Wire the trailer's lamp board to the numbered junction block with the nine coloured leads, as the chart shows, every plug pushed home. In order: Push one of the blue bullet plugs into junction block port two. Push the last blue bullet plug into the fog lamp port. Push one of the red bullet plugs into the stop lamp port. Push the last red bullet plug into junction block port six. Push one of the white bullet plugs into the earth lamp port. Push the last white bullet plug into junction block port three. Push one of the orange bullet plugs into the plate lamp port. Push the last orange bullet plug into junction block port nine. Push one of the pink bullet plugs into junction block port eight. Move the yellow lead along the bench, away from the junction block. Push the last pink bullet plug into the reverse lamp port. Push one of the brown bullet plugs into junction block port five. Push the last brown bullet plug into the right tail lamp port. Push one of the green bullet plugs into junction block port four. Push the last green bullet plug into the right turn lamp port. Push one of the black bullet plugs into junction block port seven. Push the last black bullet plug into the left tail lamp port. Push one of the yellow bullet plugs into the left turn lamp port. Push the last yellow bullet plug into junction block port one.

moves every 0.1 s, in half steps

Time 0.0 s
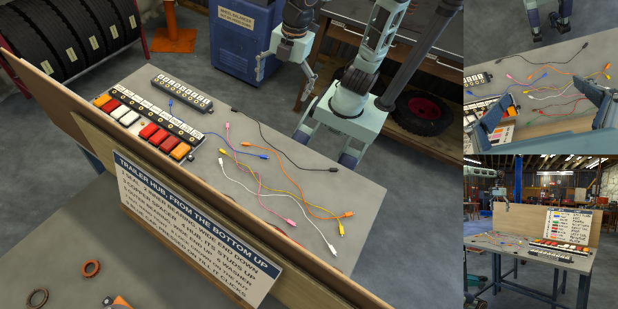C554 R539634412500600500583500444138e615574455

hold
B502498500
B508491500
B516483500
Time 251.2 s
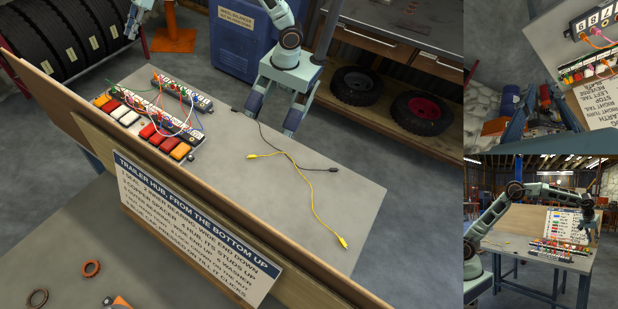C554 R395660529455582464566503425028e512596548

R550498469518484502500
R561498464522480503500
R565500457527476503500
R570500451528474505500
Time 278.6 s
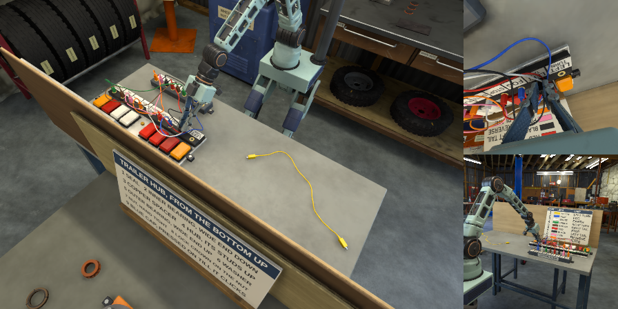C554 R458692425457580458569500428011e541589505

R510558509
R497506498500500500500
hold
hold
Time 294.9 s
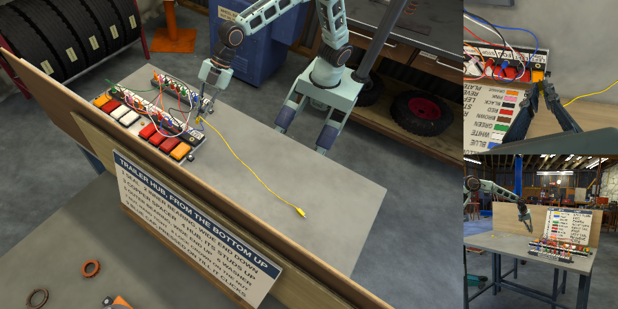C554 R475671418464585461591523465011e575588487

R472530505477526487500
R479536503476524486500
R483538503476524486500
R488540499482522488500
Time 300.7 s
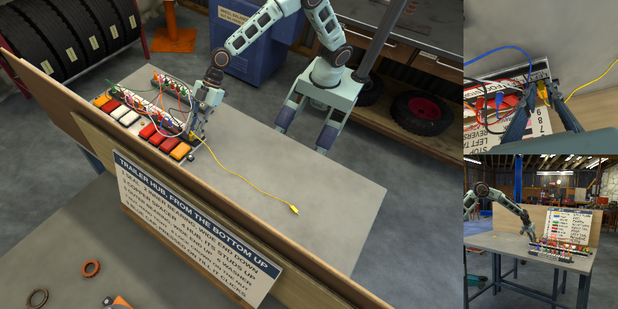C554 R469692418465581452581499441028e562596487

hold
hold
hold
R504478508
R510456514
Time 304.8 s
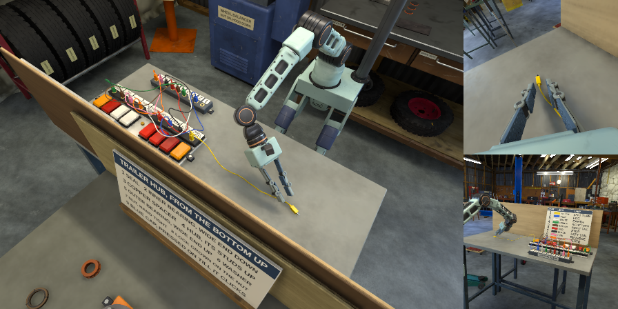C554 R546694355548562438421500439028e566612457

hold
hold
R510508492
R518518483
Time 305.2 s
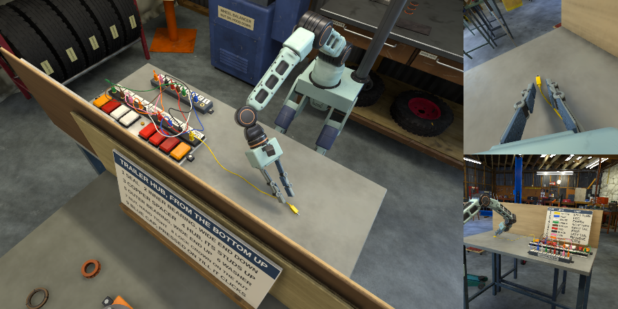C554 R548695354548562438421499439028e566613457

R523524480
R522522481
R520518485
R516516487
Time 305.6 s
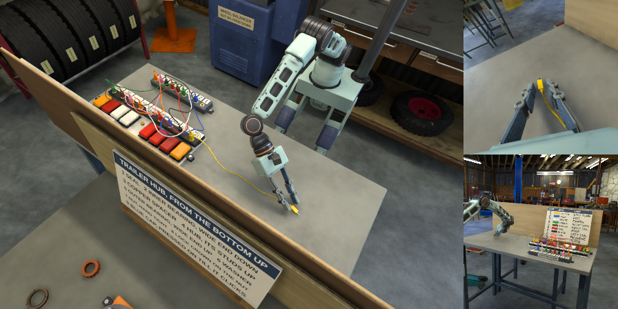C554 R552699350548562438421499438028e567615454

R511512491
R508510491
Re508504491
hold
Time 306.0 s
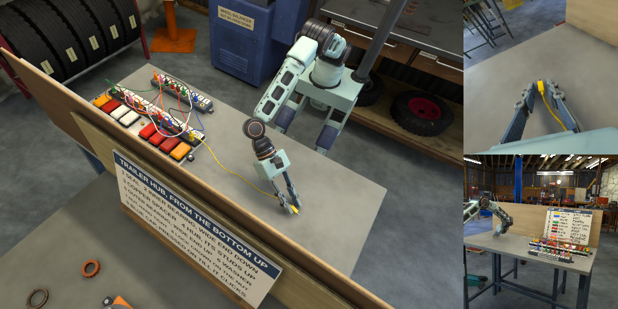C554 R554701349548562438421499438028e568616452

hold
hold
R500500500501500498472
hold
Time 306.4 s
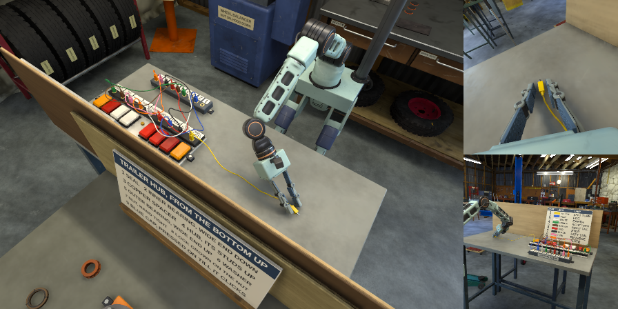C554 R554701349548562438421500439025e568616452

hold
hold
hold
hold
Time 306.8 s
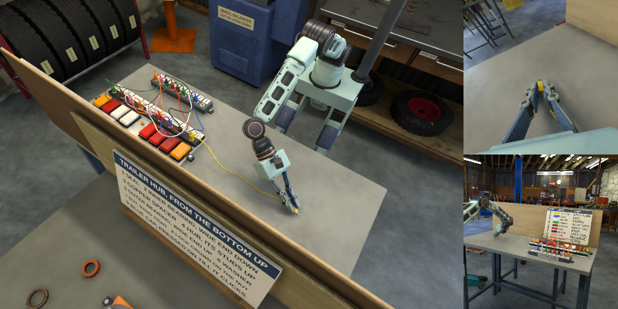C554 R554701349549562438421500438011e568616452

hold
hold
R496478507499498504500
R491454513499494509500
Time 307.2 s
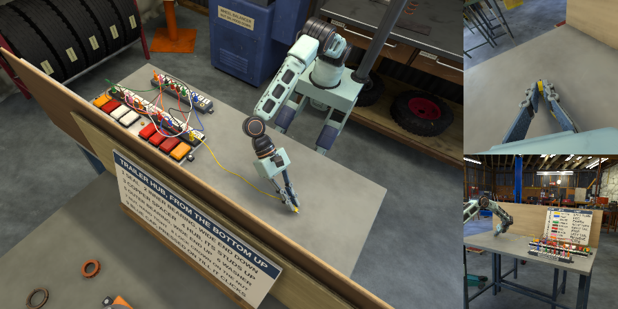C554 R553697350548562438422498438011e569615453

R487432520502488516500
R484422520502482523500
R482410527499478526500
R479408531499476526500
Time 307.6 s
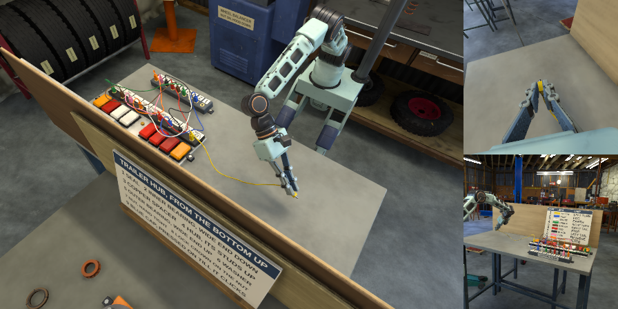C554 R549679355544571445433485427011e573607457

R474412538501476527500
R467420545500476529500
R461426558500474529500
R457442567501476527500
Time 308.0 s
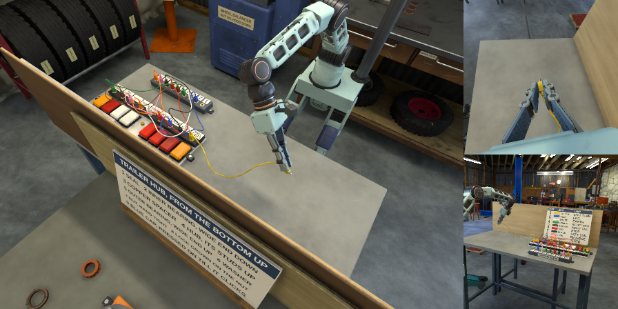C554 R541662366537580452452472417011e576601462

R452452571501476527500
R452460574499476526500
R450466577500476529500
R449472579500476529500
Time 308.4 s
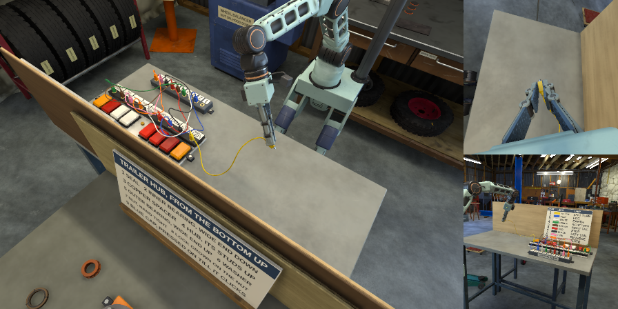C554 R531654383527586457475463410011e577595470

R448478581501476527500
R447482582501478527500
R448486581501478527500
R447488582501476530500
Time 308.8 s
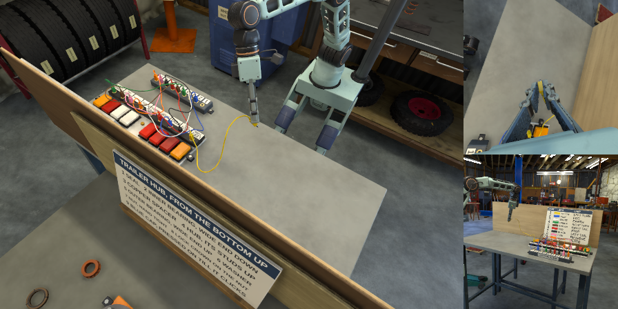C554 R519650402515591461500460408011e579589479

R447492582500476529500
R448496583500476529500
R447500585500476529500
R447506582501478527500
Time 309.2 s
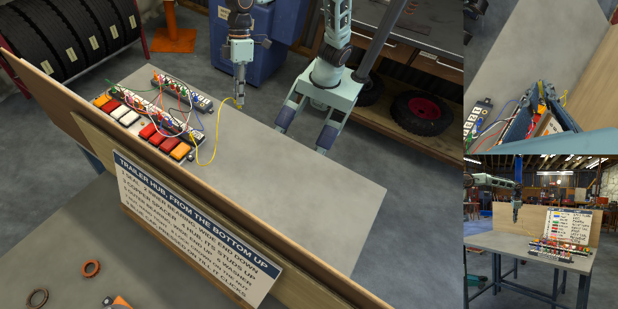C554 R507649420502592462525462411011e583585488

R447510582503478528500
R450516582501476530500
R450524582500476529500
R450530582500476529500
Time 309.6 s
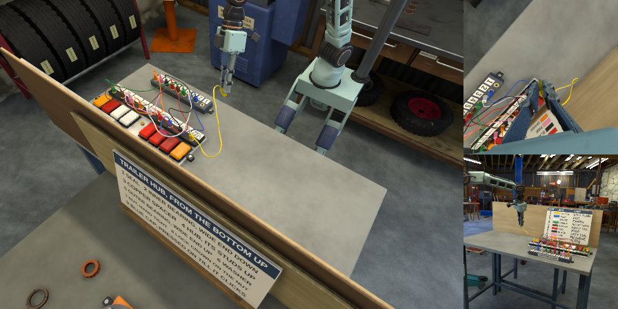C554 R496654438488591461548470417011e585582495

R448536581500476529500
R451540576500478529500
R452548574501476530500
R454552568500476529500
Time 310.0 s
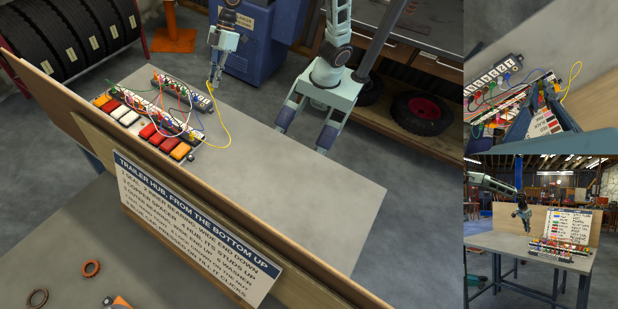C554 R485664455476587457567483428011e585581501

R458564559500478529500
R463574547501478527500
R470578530500480524500
R479574513501484520500
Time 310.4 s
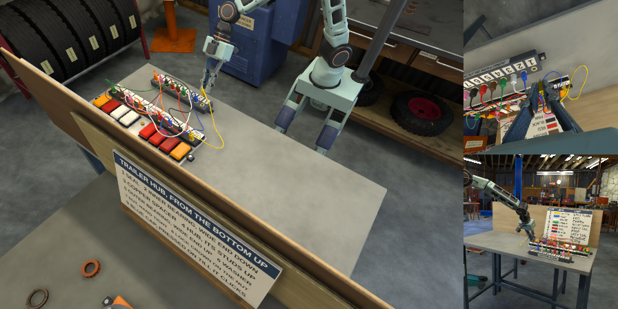C554 R477680464467581452580497439011e579583504

R488560504
R492542502501498503500
R496520499
R499508502
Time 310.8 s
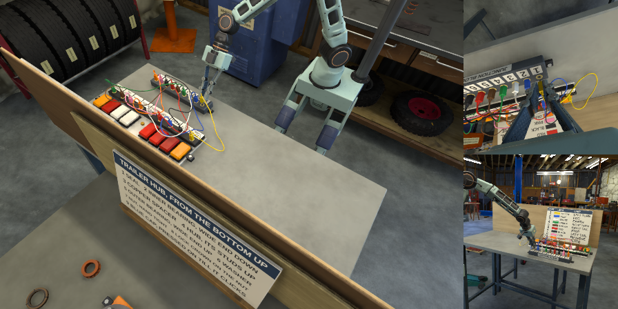C554 R475688464466580451581499441011e574585505

hold
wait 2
R501502498
R501506498501500503500
R500510500
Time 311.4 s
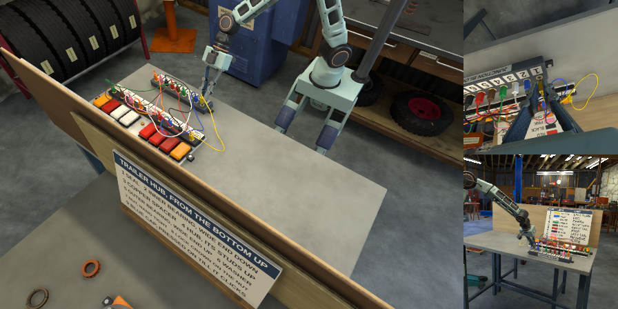C554 R475688464465580452581500441011e574585505

R499510502500500500500
R500512500
R501512498
R503512499501500498500
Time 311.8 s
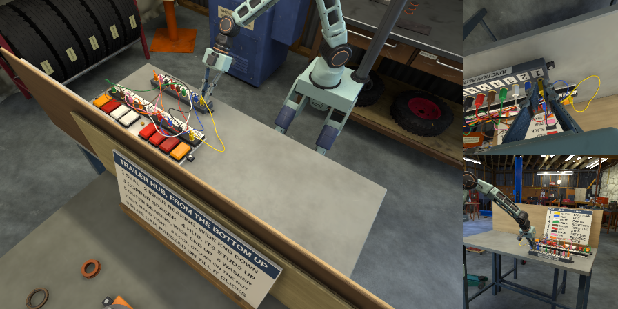C554 R475690464464580451581500441011e573586505

R503516499
R503520499503498495500
R504524501
R504528501503500495500
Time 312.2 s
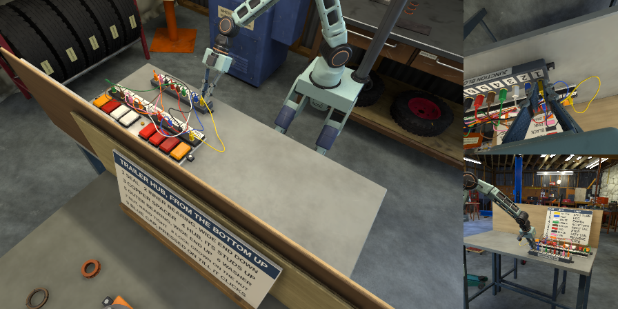C554 R475691464465580451581500442011e572586505

R506530502504500493500
R507536500
R509540501506500492500
R509542501507500490500
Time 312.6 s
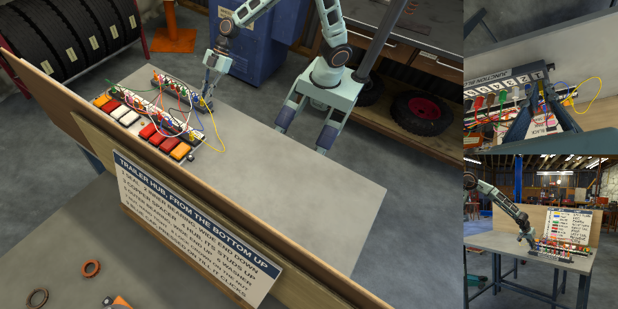C554 R475692464465580452581500441011e571586505

R511542502e485510480
R511546502507498490500e483510482
R512550503508498488500
R496504499500500500500
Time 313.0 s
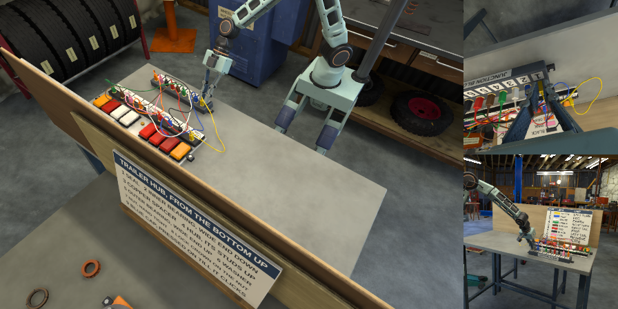C554 R475692464465580452581500441011e571587504

hold
hold
hold
hold
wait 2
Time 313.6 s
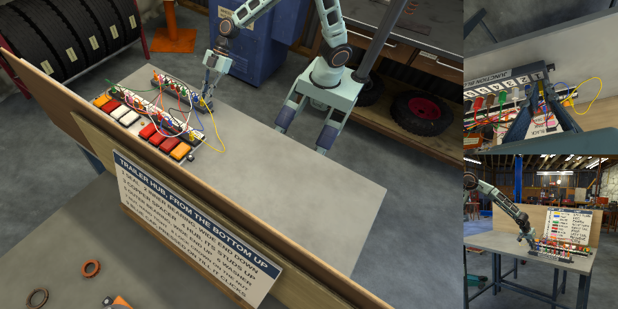C554 R475692464465580451581500441011e572586504

R496500499
R496496499
R496494499
hold
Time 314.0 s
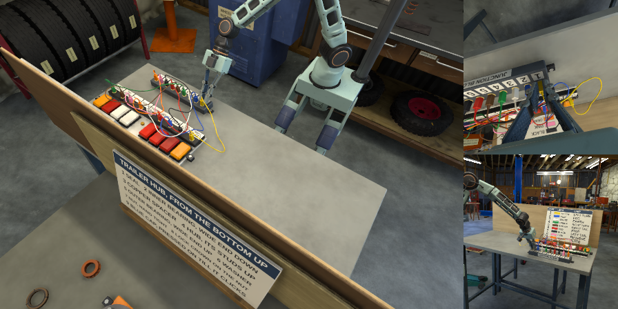C554 R475692464466581452581500441011e572586504

hold
R500500500500500500500
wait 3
R500500500500500500510
hold
hold
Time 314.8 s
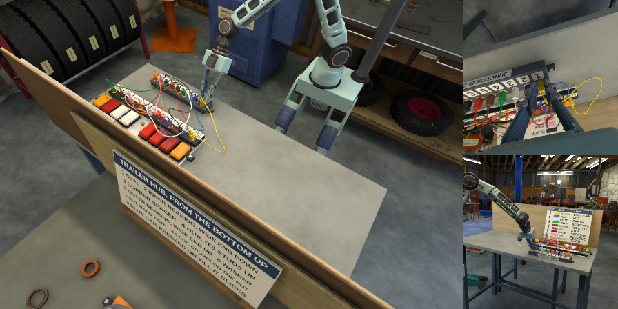C554 R475692464466581452581499441022e572586504

hold
hold
hold
R504478505499500502500
R505454511
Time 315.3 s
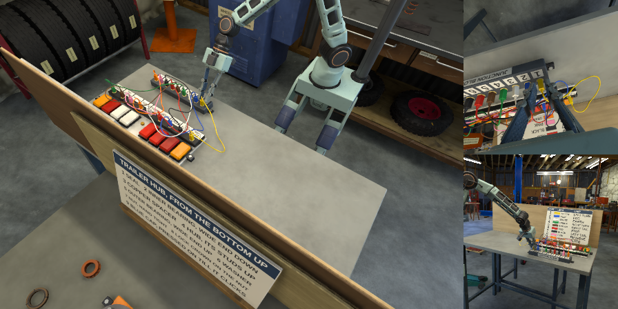C554 R476689465465580451581500441022e573586504

R510434517
R514424519
R516416523
R516410526
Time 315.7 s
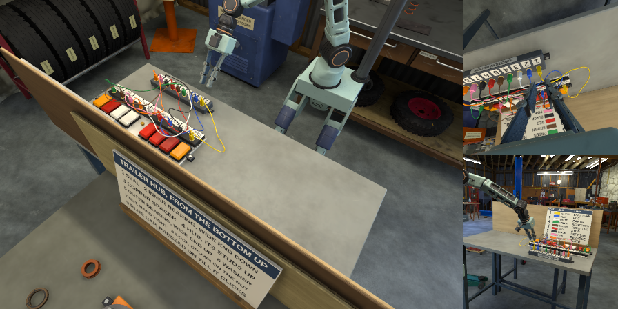C554 R479671470465580452581500441022e583581506

R518416524
R515424520
R510440517
R508456513
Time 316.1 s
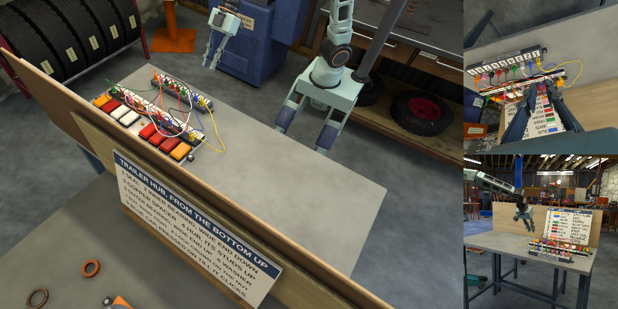C554 R482656474465580452581500441022e591578509

R504478505
hold
hold
hold
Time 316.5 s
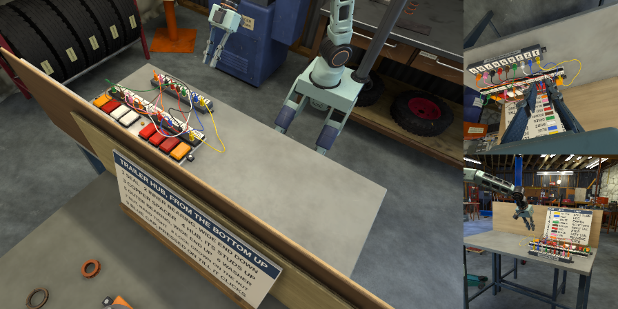C554 R482654474465580452581500441022e592578509

R500500500
hold
hold
hold
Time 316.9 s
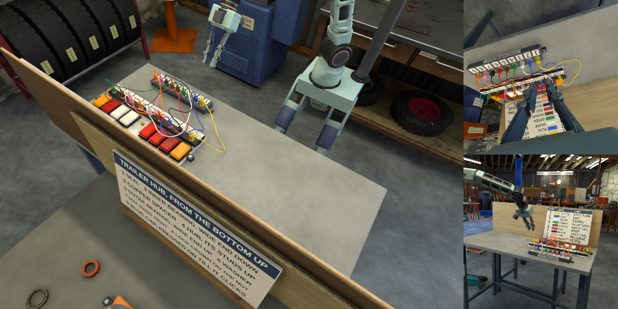C554 R482654474465580451581500441022e592578509

hold
hold
hold
hold
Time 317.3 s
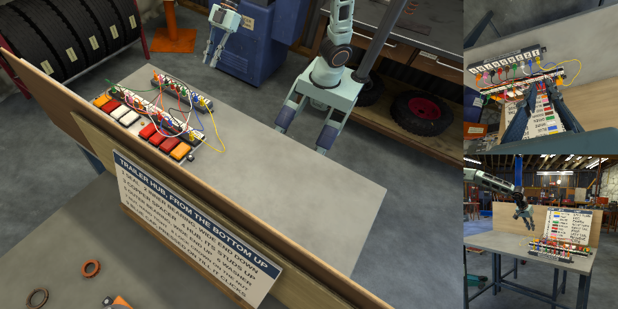C554 R482654474465580451581500441022e592578509

done
